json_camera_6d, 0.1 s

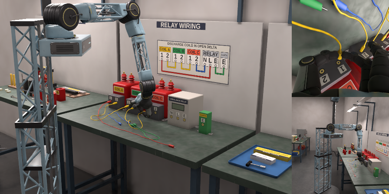R -25 104 2463, -12 62 78, -64 -65 41, 5, tips 0 -16 158, 30 92 177, 0 12 161, -30 102 174. Base. Camera 763, 0 -97 -24
{"arm": {"position": [-0.025, 0.104, 2.463], "rotation": [-0.758, 0.446, -0.476, -0.640, -0.648, 0.413], "gripper": 0.005, "thumb": [0.000, -0.016, 0.158], "index": [0.030, 0.092, 0.177], "middle": [0.000, 0.012, 0.161], "ring": [-0.030, 0.102, 0.174]}, "base": [0.000, 0.000, 0.000]}

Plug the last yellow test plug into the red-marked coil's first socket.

{"arm": {"position": [-0.018, 0.102, 2.465], "rotation": [-0.756, 0.447, -0.479, -0.643, -0.647, 0.410], "gripper": 0.000, "thumb": [0.000, -0.006, 0.151], "index": [0.030, 0.094, 0.176], "middle": [0.000, -0.007, 0.149], "ring": [-0.030, 0.107, 0.171]}, "base": [0.000, 0.000, 0.000]}
